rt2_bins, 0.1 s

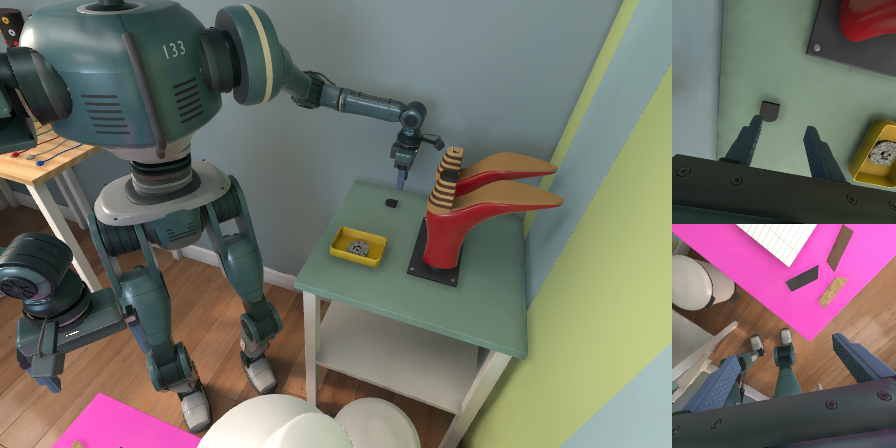R 370 -191 200, 0 0 -100, 0 -100 0, 110. L 114 631 112, -1 1 -100, 61 -79 -1, 50. Base. Camera 802 -69 731, -64 43 -64, 54 84 3

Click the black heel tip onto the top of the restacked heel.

0 128 128 128 128 128 128 0 121 128 112 128 128 128 140 128 128 128
